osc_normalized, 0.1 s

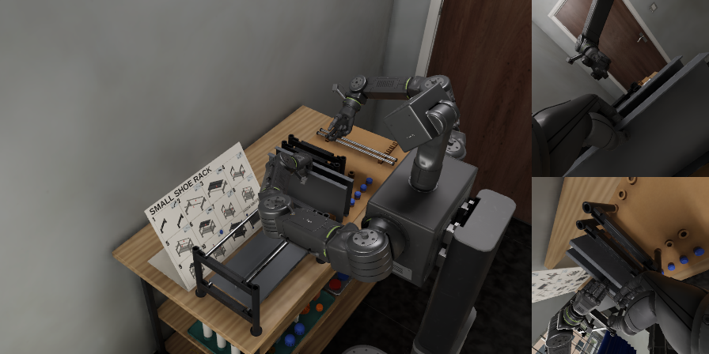R 493 -346 275, -1 100 4, 0 4 -100, 19, tips 12 23 104, 20 55 106, 5 55 105, -8 34 56, -18 33 50. L 509 -236 161, 0 -34 -94, -2 94 -34, 0, tips 14 -34 104, 18 -47 106, 3 -47 105, -8 -34 56, -18 -33 50. Base. Camera -205 983 1407, 44 -60 -67, -81 -59 0

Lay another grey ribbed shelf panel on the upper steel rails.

[0.000, 0.000, 0.000, 0.000, 0.000, 0.000, 0.52, 0.000, 0.000, 0.000, 0.000, 0.000, 0.000, 0.000, 0.000, 0.000, 0.000, 0.000, 0.000, 0.000, 0.000, 0.000, 0.000, 0.000, 0.000, 0.000, 0.000, 0.000, 1.00, -0.001, -0.006, -0.003, 0.000, 0.000, 0.000, 0.000, 0.000, 0.000, 0.000, 0.000, 0.000, 0.000, 0.000, 0.000, 0.000, 0.000, 0.000]
